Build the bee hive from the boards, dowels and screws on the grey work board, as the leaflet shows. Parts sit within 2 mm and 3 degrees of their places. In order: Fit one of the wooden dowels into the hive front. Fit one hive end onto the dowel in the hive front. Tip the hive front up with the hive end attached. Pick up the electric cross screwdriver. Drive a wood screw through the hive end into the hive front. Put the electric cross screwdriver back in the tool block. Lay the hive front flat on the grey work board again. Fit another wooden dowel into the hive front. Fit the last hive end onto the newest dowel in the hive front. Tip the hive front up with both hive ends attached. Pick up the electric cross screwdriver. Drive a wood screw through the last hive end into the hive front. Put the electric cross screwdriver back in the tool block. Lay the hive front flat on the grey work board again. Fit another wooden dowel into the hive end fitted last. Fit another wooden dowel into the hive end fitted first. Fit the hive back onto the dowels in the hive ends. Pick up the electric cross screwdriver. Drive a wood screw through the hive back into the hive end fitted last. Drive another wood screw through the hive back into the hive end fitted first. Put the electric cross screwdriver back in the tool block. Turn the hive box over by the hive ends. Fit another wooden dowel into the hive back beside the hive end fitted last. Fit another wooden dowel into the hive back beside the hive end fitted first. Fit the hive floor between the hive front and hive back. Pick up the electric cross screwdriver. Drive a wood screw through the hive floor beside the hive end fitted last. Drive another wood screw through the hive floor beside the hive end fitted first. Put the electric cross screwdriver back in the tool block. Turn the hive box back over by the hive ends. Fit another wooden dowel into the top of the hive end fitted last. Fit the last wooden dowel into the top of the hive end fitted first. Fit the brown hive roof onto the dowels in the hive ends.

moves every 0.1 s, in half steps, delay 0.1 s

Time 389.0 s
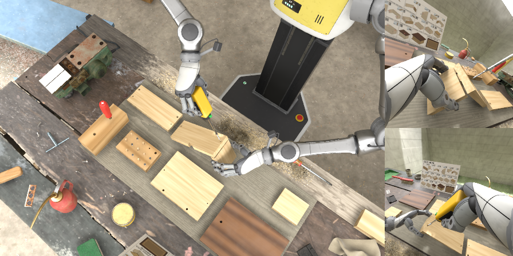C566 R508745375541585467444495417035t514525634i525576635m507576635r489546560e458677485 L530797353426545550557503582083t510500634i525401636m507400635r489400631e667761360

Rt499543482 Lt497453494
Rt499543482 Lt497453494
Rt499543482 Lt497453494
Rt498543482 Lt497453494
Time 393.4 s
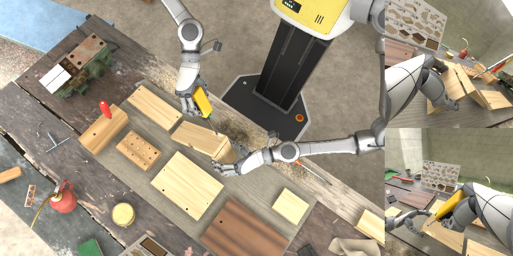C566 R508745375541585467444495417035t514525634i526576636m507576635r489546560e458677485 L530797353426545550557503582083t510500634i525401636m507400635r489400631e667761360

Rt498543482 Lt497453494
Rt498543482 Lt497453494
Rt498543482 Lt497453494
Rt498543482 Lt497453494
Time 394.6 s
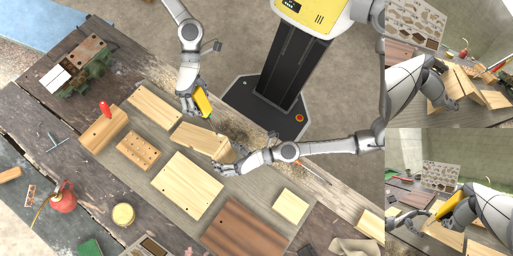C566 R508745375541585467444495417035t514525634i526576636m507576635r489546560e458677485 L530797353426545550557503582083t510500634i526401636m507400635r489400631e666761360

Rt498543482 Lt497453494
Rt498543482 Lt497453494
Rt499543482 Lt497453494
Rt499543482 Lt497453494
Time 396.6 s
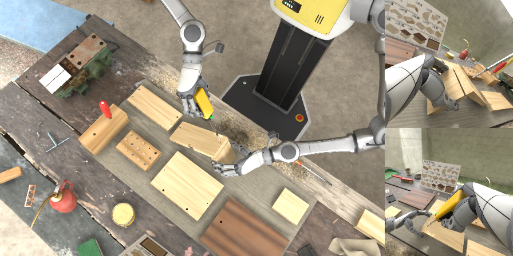C566 R509746375540586468444495417035t514525634i526576636m507576635r489546560e458677484 L530798353425544549556503583083t510500634i526401636m507400635r489400631e667764363

Rt499543482 Lt498453494
Rt499543482 Lt498453494
Rt499543482 Lt498453494
Rt499543482 Lt498453494
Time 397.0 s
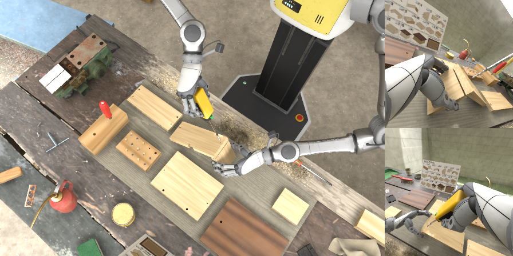C566 R509746375540586468444495417035t514525634i526576636m507576635r489546560e458677484 L530798353425544549556503583083t510500634i526401636m507400635r489400631e667764363

Rt499543482 Lt498453494
Rt499543482 Lt498453494
Rt499543482 Lt498453494
Rt499543482 Lt498453494
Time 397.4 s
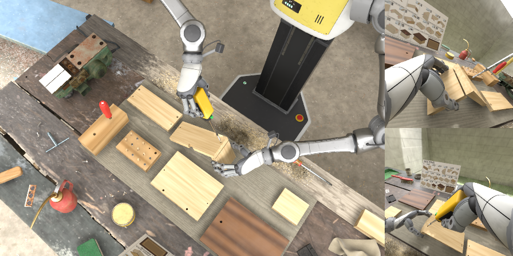C566 R509746375540586468444495417035t514525634i526576636m507576635r489546560e458677484 L530798353425544549556503583083t510500634i526401636m507400635r489400631e667764363

Rt499543482 Lt498453494
Rt499543482 Lt498453494
Rt499543482 Lt498453494
Rt499543482 Lt498453494
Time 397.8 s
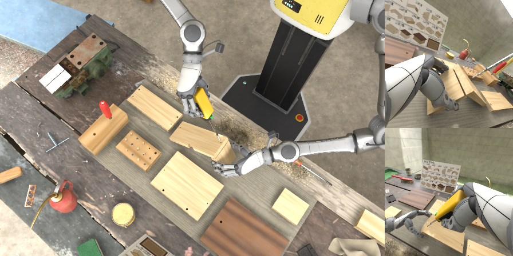C566 R509746375540586468444495417035t514525634i526576636m507576635r489546560e458677484 L530798353425544549556503583083t510500634i526401636m507400635r489400631e667764363

Rt499543482 Lt498453494
R504498501502500502500t499543482 Lt498453494
R508500501503500504500t499543482 Lt498453494
R510502501501500504500t499543482 Lt498453494
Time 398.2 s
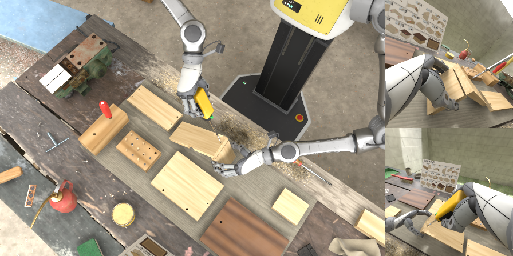C566 R510746375539587469444495417035t514525634i526576636m507576635r489546560e458677482 L530798353425544549556503583083t510500634i526401636m507400635r489400631e667764363

R510502501501500504500t499543482 Lt498453494
R508500503501500504500t499543482 Lt498453494
R508500501t499543482 Lt498453494
R506504501t499543482 Lt498453494
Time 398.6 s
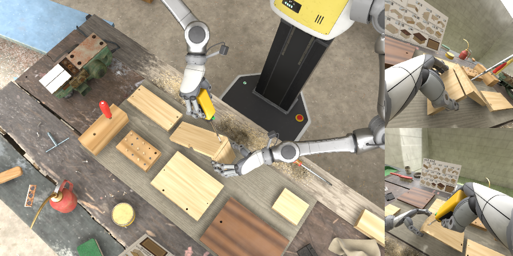C566 R512747374537588469444494417035t514525634i526576636m507576635r489546560e458677480 L530798353425544549556503583083t510500634i526401636m507400635r489400631e667764363

R506506499t499543482 Lt498453494
R506506499t499543482 Lt498453494
R506506499t499543482 Lt498453494
R506508497t499543482e502508488 Lt498453494
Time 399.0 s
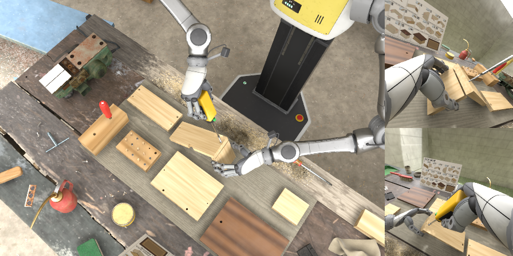C566 R513749374537588469444494417035t514525634i526576636m507576635r489546560e458680479 L530798353425544549556503583083t510500634i526401636m507400635r489400631e667764363

R508510497t499543482e502506486 Lt498453494
R508512497t500543482e504508483 Lt498453494
R506510499t500543482 Lt498453494
R504506501t500543482 Lt498453494
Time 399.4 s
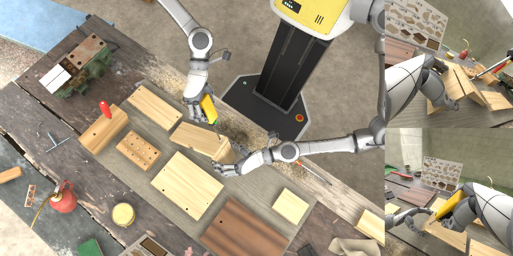C566 R514752373537588469444494417035t514525634i526576636m507576635r489546560e459681477 L530798353425544549556503583083t510500634i526401636m507400635r489400631e667764363

Rt500543482 Lt498453494
Rt500543483 Lt498453494
R502496502t500543483 Lt498453494
Rt500543482 Lt498453494
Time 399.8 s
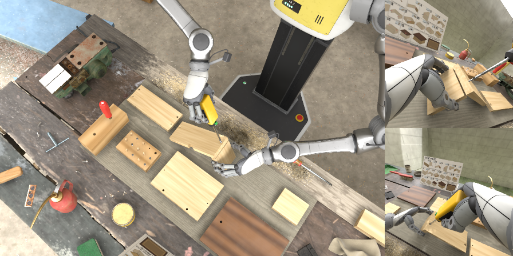C566 R514753373537588469444494417035t514525634i526576636m507576635r489546560e459682476 L530798353425544549556503583083t510500634i526401636m507400635r489400631e667764363

R502498502t500543482 Lt498453494i498526499
R504504499t500543482 Lt498453494
R506508499t500543482 Lt498453494r501509500
R508510499t500543482 Lt498453494
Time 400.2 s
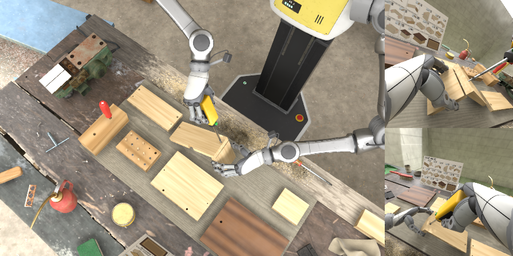C566 R514753372536588468444493417035t514525634i526576636m507576635r489546560e459683476 L530798353425544549556503583083t510500634i525401636m507400635r489400631e667764363

R510514497t500543482 Lt498453494
R511518494t500543482 Lt498453494
R512520496502500500500t505544482 Lt498453494
R514520496t505544482 Lt498453494
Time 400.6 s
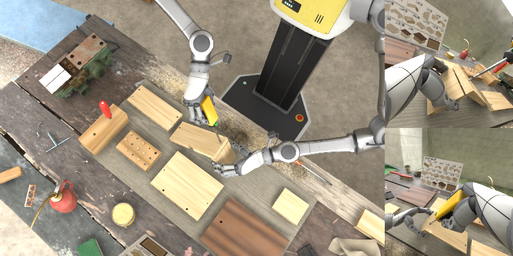C566 R514754372536588468444493417035t514524634i527576635m507576635r489546560e459684475 L530798353425544549556502583083t510500634i525401636m506400635r490400631e667763363

Rt505544482 Lt498453494
R512520498t505544482 Lt498453494r500509501
Rt505544482 Lt498453494
Rt505544482 Lt498453494
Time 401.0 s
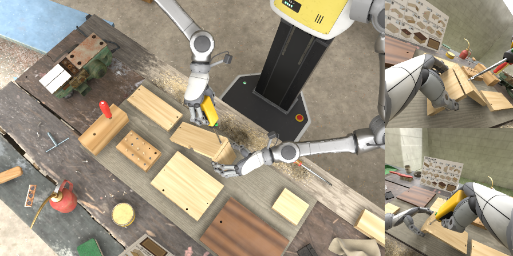C566 R514754372536587468444492417035t514525634i527576635m507576635r489546560e459684475 L530798353425544549556502583083t510500634i525401636m506400635r489400632e667763362

Rt505544482 Lt498453494r500508500
R512520496t505544482 Lt498453494
R512520496t505544482 Lt498453494
R514522498t505544482 Lt498453494
